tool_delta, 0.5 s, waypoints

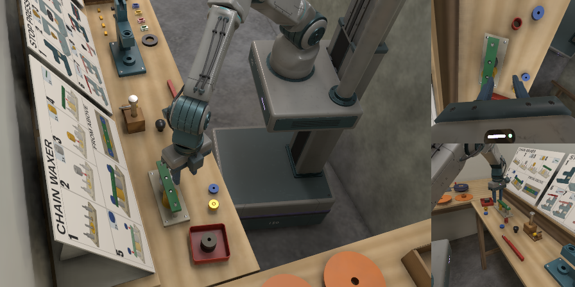R 16 897 577, 0 100 -1, 79 1 62, 41. Camera 996, 8 79 60, 99 -10 0

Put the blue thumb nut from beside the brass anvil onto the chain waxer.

R465570540500500406500
